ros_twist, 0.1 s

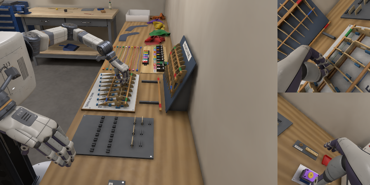R 450 -396 263, 0 -1 -100, 100 0 0, 96, tips 15 -12 123, 21 106 124, 4 106 125, -13 107 122, -28 104 102. L 522 323 57, 6 -5 -100, -93 35 -7, 0, tips 15 -41 124, 24 -54 125, 6 -54 125, -10 -43 56, -22 -42 51. Base. Camera 691 -707 646, -6 84 -54, 100 7 1

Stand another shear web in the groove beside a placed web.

right_twist: {linear: {x: 0.000, y: 0.000, z: 0.000}, angular: {x: 0.00, y: 0.00, z: 0.00}}
right_gripper: {position: 0.096}
right_thumb: {thumb_x: 0.000, thumb_y: 0.000, thumb_z: 0.000}
right_index: {index_x: 0.000, index_y: 0.000, index_z: 0.000}
right_middle: {middle_x: 0.000, middle_y: 0.000, middle_z: 0.000}
right_ring: {ring_x: 0.000, ring_y: 0.000, ring_z: 0.000}
right_little: {little_x: 0.000, little_y: 0.000, little_z: 0.000}
left_twist: {linear: {x: 0.000, y: 0.001, z: -0.030}, angular: {x: 0.00, y: 0.00, z: 0.08}}
left_gripper: {position: 0.000}
left_thumb: {thumb_x: 0.000, thumb_y: 0.000, thumb_z: 0.000}
left_index: {index_x: 0.000, index_y: 0.000, index_z: 0.000}
left_middle: {middle_x: 0.000, middle_y: 0.000, middle_z: 0.000}
left_ring: {ring_x: 0.000, ring_y: 0.000, ring_z: 0.000}
left_little: {little_x: 0.000, little_y: 0.000, little_z: 0.000}
cmd_vel: {linear: {x: 0.000, y: 0.000}, angular: {z: 0.00}}
